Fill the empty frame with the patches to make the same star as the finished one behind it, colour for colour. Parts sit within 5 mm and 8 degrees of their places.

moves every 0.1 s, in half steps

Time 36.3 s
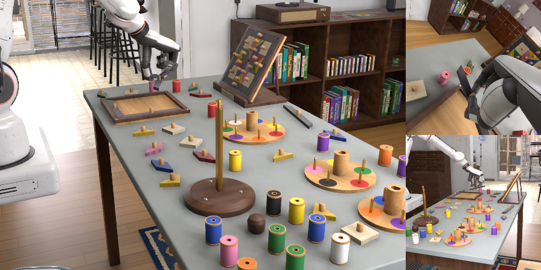C522 R461604633504600504571494571000t525550654i526578656m509564589r485560580l469559572e390487530

R512498475499480502500
R513498477500480500500
R513498477500482500500
R513498479500484500500
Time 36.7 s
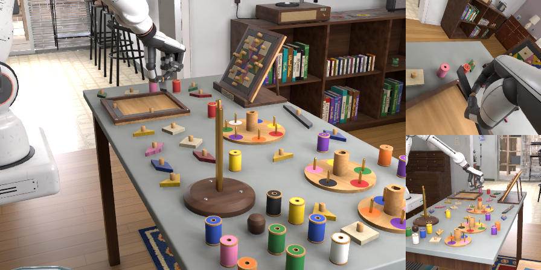C522 R464604628504600504560495580000t525550654i526578656m509564589r485560580l469559572e392487527

R511498479499484502500
R511498479499484502500
R512498477502482501500
R515498474502478501500
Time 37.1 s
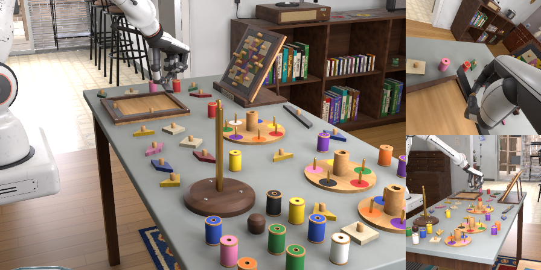C522 R467605624503600504550495587000t525550654i526578656m509564589r485560580l469559572e394487525

R515502474502476501500
R513518477500480500500
R511534483500484500500
R507536488
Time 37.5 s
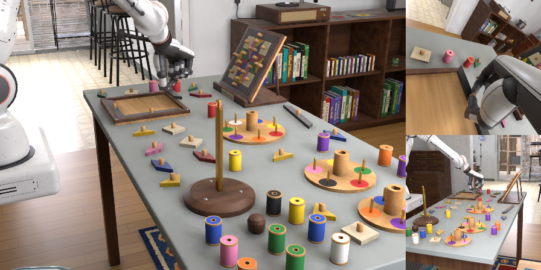C522 R470610620502600505537495593000t525550654i526578656m509564589r485560580l469559572e398488525

R503526493
R500512496
hold
hold
R499498497
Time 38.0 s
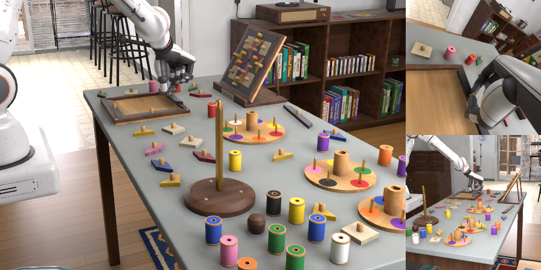C522 R470612619502600505537495593000t525550654i526578656m509564589r485560580l469559572e400489527

R499502497501502498500
R499506497
R500506500500502500500
R500504500
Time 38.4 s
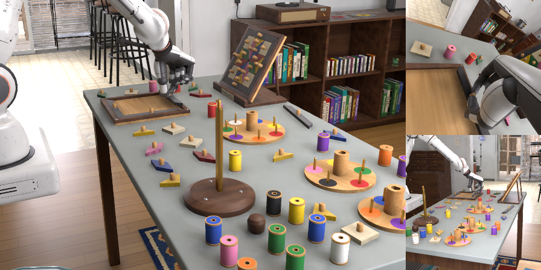C522 R470614619502600505538495592000t525550654i526578656m509564589r485560580l469559572e400489527

R499504497
R499506497
R499506497
R501506498
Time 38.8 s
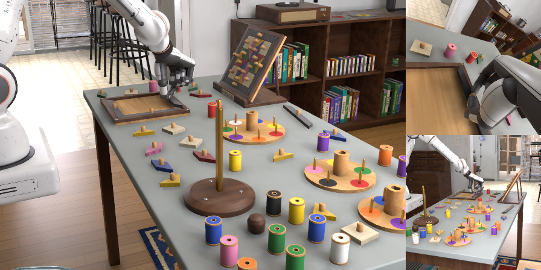C522 R470615619502600505538495592000t525550654i526578656m509564589r485560580l469559572e401489528

R502506496
R504506495
R504506495
R501506498
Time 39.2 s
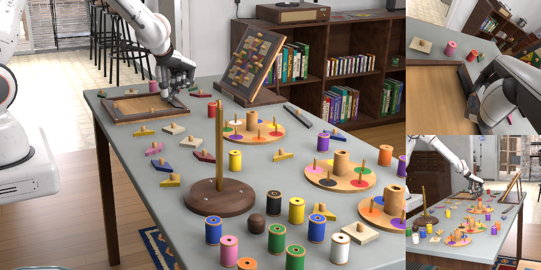C522 R471617619502600505539495592000t525550654i526578656m509564589r485560580l469559572e402490528

hold
hold
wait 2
Rt501503499i501497499
R499496497t500501500i500499500
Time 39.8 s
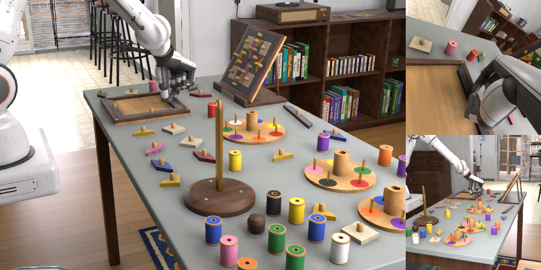C522 R471618619502600505538495592000t525550654i526578656m509564589r485560580l469559572e402490529

Rt500499500i500501500
R499496497t500498500i500502500
R501496498t500498499i500502499
R501494498t500497499i499503499
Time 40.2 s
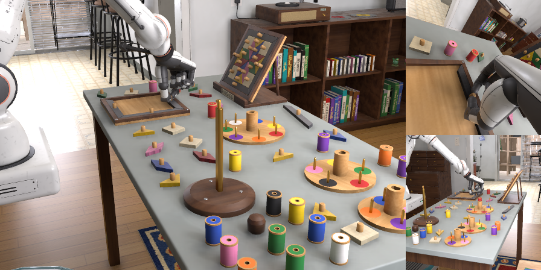C522 R471618619502600505539495592002t525548654i526580657m509564589r485560580l469559572e402490529

R499486497t500492500i499510500m500499506r500500504l501498505
R499476497t500494501i499510500m500499508r500498505l500498505
R499466497t500497501m500499508r501496506l501497508
R499462497m500500509r500498507l501498506
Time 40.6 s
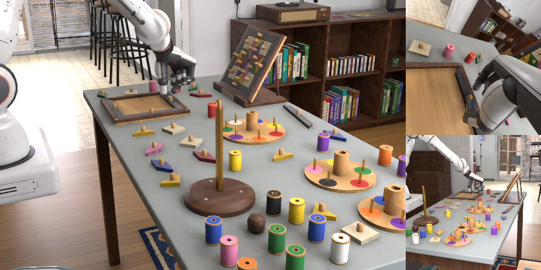C522 R471613619502600505538495592013t525542654i525591656m509563597r486558585l469557577e400489527

R499466497m500499508l500500504
R499478497r500500506l500500502
R498490499r500500503l501500503
Rm500500501r500500503l501500502
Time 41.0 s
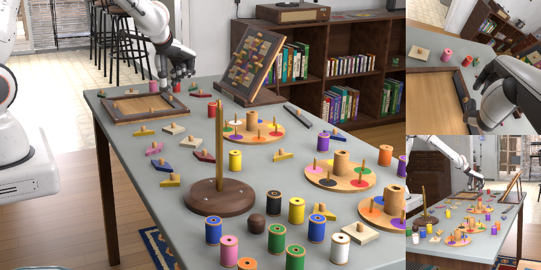C522 R471608619502600505539495592013t524542654i525591656m509562604r486557592l469556582e398488525

R499498497r500500502l501500502
hold
hold
hold
B501496500
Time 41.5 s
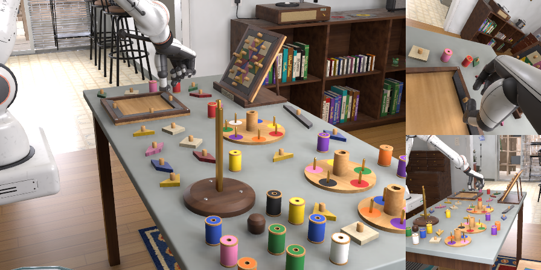C522 R471608619502600505538495592013t524542654i525591656m509562605r486557594l470556584e398488525

B502484500
B505468500
B507455501
B508448501
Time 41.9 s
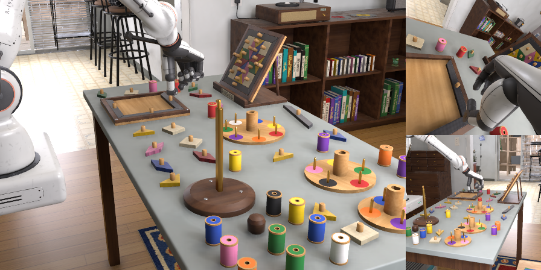C522 R479608606502600505538495592013t525542654i525591656m509562605r486557594l470556584e404488515

B508449501
B507456500
B505468500
B503484500
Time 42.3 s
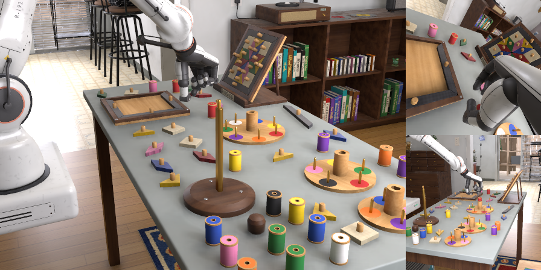C522 R488608591502600505538495592013t525542654i525591656m509562605r486557594l470556584e415488499

hold
hold
hold
hold
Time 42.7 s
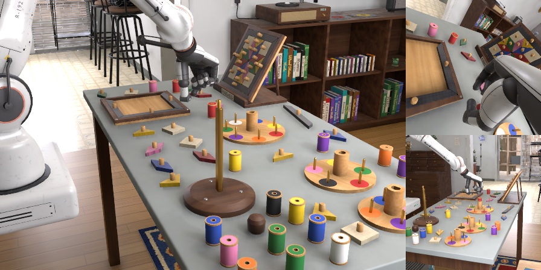C522 R488608592502600505538495592013t525542654i525591656m509562605r486557594l470556584e416488498

R518496488
R540494477500502500500
R567496467500506500500
R588498460500508500500
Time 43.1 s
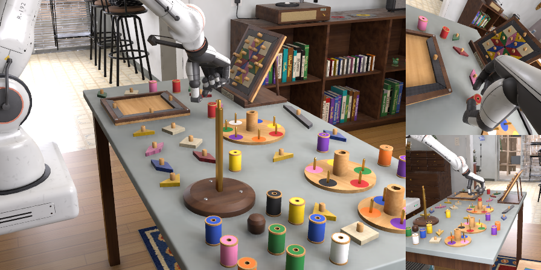C522 R499608587502600504541495591013t525542654i525591656m509562605r486557594l470556584e419489498

R598500460500506500500
R603498464500506500500
R607498470500508500500
R609498477501508498500
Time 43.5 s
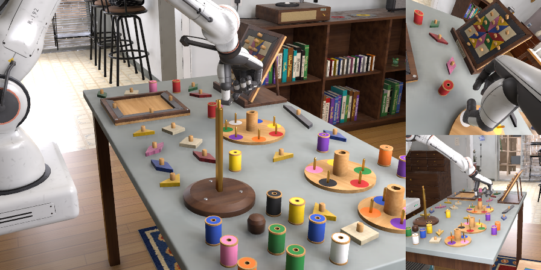C522 R522608580501600504545496589013t525542654i525591656m509562605r486557594l470556584e431494499

R610496484501508498500
R611496492501508498500
R613496499502510496500
R610498506502508496500
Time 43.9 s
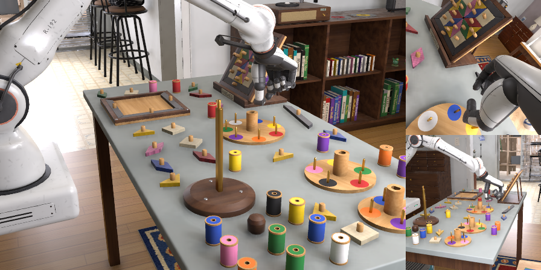C522 R546608579501600504550496586013t525542654i525591656m509562605r486557594l470556584e445505502

R608496512502508496500
R603500518501508498500
R585508520502506496500
R564520518502504496500
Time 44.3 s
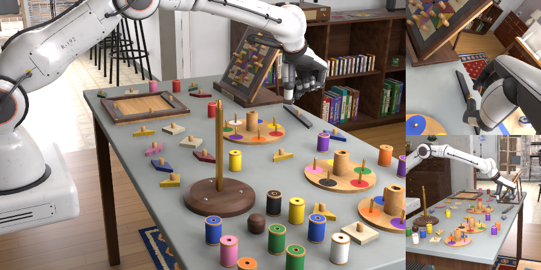C522 R566610582501600504554496584013t525542654i525591656m509562605r486557594l470556584e459522506

R536524513502504496500
R517522507
R505510504
R499502502
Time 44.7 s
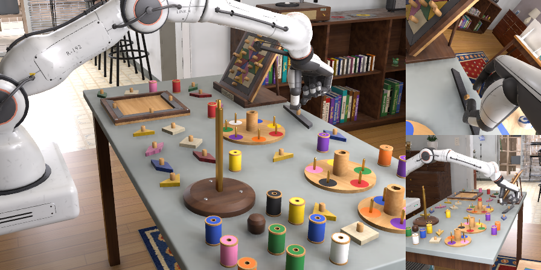C522 R570614583502600504555495583013t525542654i525591656m509562605r486557594l470556584e463530508

hold
hold
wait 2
R498498499
R497498501
